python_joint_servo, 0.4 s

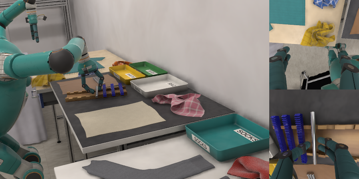R joints 104 86 -59 132 87 -91 -94, 456 -239 34, 23 -5 -97, -94 24 -24, 19, tips 0 -18 145, 12 17 146, -12 18 146. L joints -66 95 139 121 -50 115 -46, 267 381 230, 0 0 -100, 0 -100 0, 126, tips 0 75 145, 12 -74 147, -12 -74 147. Torso joints 326. Base. Camera 115 -1749 498, 32 90 -30, 93 -36 -8
right.servo_j([1.813, 1.499, -1.027, 2.299, 1.524, -1.580, -1.645])
right.gripper.move(0.019)
right.move_thumb(0.000, -0.018, 0.145)
right.move_index(0.012, 0.017, 0.146)
right.move_middle(-0.012, 0.018, 0.146)
left.servo_j([-1.150, 1.659, 2.424, 2.114, -0.872, 2.013, -0.811])
left.gripper.move(0.126)
left.move_thumb(0.000, 0.075, 0.145)
left.move_index(0.012, -0.074, 0.147)
left.move_middle(-0.012, -0.074, 0.147)
torso.move(0.326)
base.move(0.000, 0.000, 0.000)

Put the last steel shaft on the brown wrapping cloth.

right.servo_j([1.799, 1.493, -1.036, 2.312, 1.486, -1.571, -1.629])
right.move_thumb(0.000, -0.019, 0.145)
right.move_index(0.012, 0.018, 0.146)
